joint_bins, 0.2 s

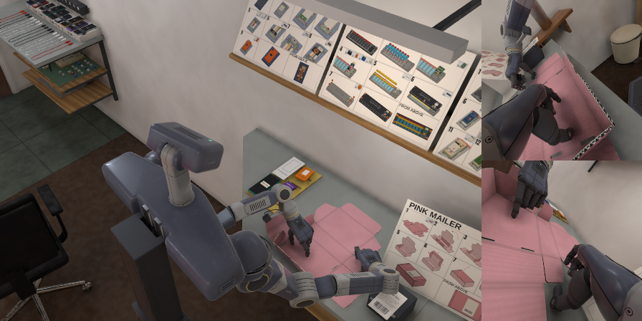R joints 14 39 21 37 44 -80 -101, 584 -218 7, 16 29 -95, 45 83 33, 29, tips 17 16 107, 16 78 107, 6 43 75, -10 40 66, -22 39 60. L joints -18 27 4 66 34 -82 -76, 468 -14 17, 1 0 -100, -2 100 0, 39, tips 15 -13 124, 13 -91 125, 6 -44 75, -10 -41 66, -22 -39 60. Torso joints 696. Base. Camera -369 -810 1545, 44 59 -68, 78 -63 -5

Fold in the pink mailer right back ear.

128 128 128 128 128 128 128 78 128 128 128 128 128 128 128 128 128 128 128 128 128 128 128 128 128 128 128 128 128 128 80 131 123 127 130 137 128 128 128 127 128 128 128 128 128 128 128 128 128 128
